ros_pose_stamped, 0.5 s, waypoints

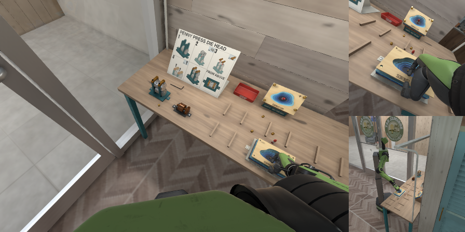R 232 -494 44, 2 15 -99, 72 -68 -9, 10, tips 17 29 106, 18 64 108, 6 45 63, -10 43 55. Base. Head -8 58. Camera 118 -10 782, 53 -7 -85, -14 -99 0
pose: {position: {x: 0.2321, y: -0.4939, z: 0.0435}, orientation: {x: -0.917, y: -0.392, z: -0.041, w: 0.066}}
gripper: {position: 0.0102}
thumb: {thumb_x: 0.0172, thumb_y: 0.0295, thumb_z: 0.1064}
index: {index_x: 0.0175, index_y: 0.0640, index_z: 0.1080}
middle: {middle_x: 0.0065, middle_y: 0.0452, middle_z: 0.0627}
ring: {ring_x: -0.0099, ring_y: 0.0427, ring_z: 0.0553}
base: {forward: 0.0000, left: 0.0000, turn_left: 0.000}
head: {pan: -0.141, tilt: 1.011}

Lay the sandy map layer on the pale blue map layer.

pose: {position: {x: 0.2324, y: -0.4932, z: 0.0391}, orientation: {x: -0.917, y: -0.392, z: -0.044, w: 0.065}}
gripper: {position: 0.0000}
thumb: {thumb_x: 0.0175, thumb_y: 0.0372, thumb_z: 0.1017}
index: {index_x: 0.0186, index_y: 0.0561, index_z: 0.1047}
middle: {middle_x: 0.0065, middle_y: 0.0444, middle_z: 0.0632}
ring: {ring_x: -0.0099, ring_y: 0.0428, ring_z: 0.0552}
